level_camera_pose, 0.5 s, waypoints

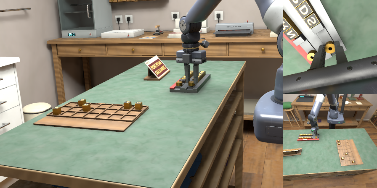R 185 338 1403, 1 100 0, 82 -1 -58, 24. Base. Camera 1243, -2 26 96, 100 6 0
R546584601501600500582499442024 B500500500

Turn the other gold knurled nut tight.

R546584601500600499485499401000
